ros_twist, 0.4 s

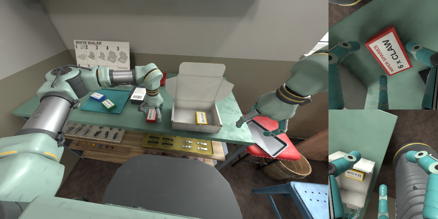R 397 -300 148, 14 0 -99, -96 26 -13, 89, tips 0 -52 147, 45 26 146, -45 26 147. L 503 109 27, 0 0 -100, -4 100 0, 91, tips 0 54 147, 47 -27 147, -46 -27 147. Base. Head 7 46. Camera 105 8 490, 69 8 -72, 12 -99 0

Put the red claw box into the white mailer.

right_twist: {linear: {x: 0.000, y: 0.000, z: 0.000}, angular: {x: 0.00, y: 0.00, z: 0.00}}
right_gripper: {position: 0.089}
right_thumb: {thumb_x: 0.000, thumb_y: 0.000, thumb_z: 0.000}
right_index: {index_x: 0.000, index_y: 0.000, index_z: 0.000}
right_middle: {middle_x: 0.000, middle_y: 0.000, middle_z: 0.000}
left_twist: {linear: {x: 0.000, y: 0.000, z: 0.000}, angular: {x: 0.00, y: 0.00, z: 0.00}}
left_gripper: {position: 0.070}
left_thumb: {thumb_x: 0.000, thumb_y: -0.028, thumb_z: 0.000}
left_index: {index_x: -0.026, index_y: 0.016, index_z: 0.000}
left_middle: {middle_x: 0.026, middle_y: 0.015, middle_z: 0.000}
cmd_vel: {linear: {x: 0.000, y: 0.000}, angular: {z: 0.000}}
head: {pan: 0.00, tilt: 0.00}
